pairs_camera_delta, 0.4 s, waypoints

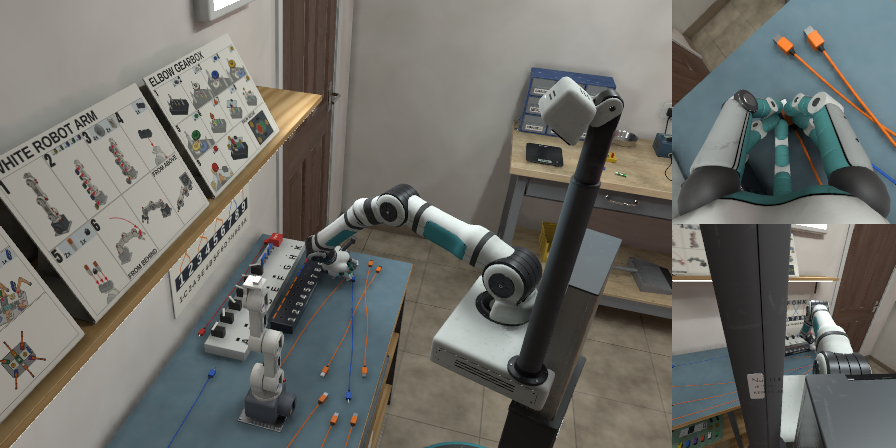R 42 164 2118, 43 34 84, -23 94 -27, 17, tips 0 -16 144, 13 -4 143, 13 11 145, -12 11 145, -13 -4 143. Base. Camera 1289, 5 -85 -53

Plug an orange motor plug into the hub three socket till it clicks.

position x=+2 y=-29 z=-19 rotation rx=+0.3 ry=-0.3 rz=+0.6 grip=-14 thumb thumb_x=+0 thumb_y=+0 thumb_z=+0 index index_x=+0 index_y=+0 index_z=+0 middle middle_x=-5 middle_y=-1 middle_z=-2 ring ring_x=+5 ring_y=-1 ring_z=-1 little little_x=+0 little_y=+0 little_z=+0 | base forward=+0 left=+0 turn_left=+0.0
